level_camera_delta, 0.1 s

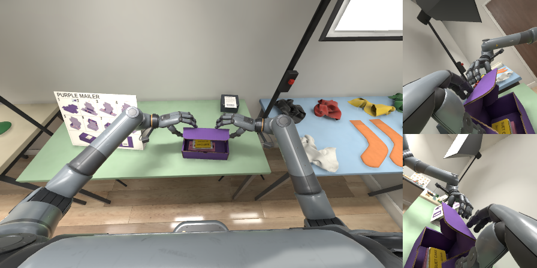R 107 484 397, -62 77 15, -71 -63 31, 64, tips 16 8 124, 27 88 125, 6 89 125, -16 86 121. L -64 485 405, 63 77 8, -75 63 -23, 68, tips 17 -3 124, 27 -90 125, 6 -87 125, -16 -86 121. Base. Head -1 52. Camera 661, 0 79 62, 100 0 0

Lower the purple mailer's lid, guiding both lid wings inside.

R501510492500486499494t501504500i500498500m500499500r500498500 L500510492500514501496t500497500i500503500m500500500r500501500 B500500500 E499500
